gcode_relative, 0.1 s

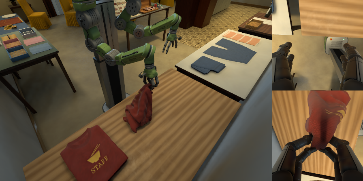R 554 -90 1067, 20 -2 -98, -98 5 -20, 4, tips 20 -11 144, 18 10 144, -18 8 143, -18 -8 143. L 346 401 1087, 0 0 -100, 0 -100 0, 126, tips 18 74 147, 18 -74 147, -18 -74 147, -18 74 147. Base. Camera 958 -608 1694, -52 48 -71, 69 72 -2

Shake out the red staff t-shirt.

T1 G91 G1 X-4.2 Y3.5 Z7.8 A-1.6 B-0.7 C3.5 S0.4
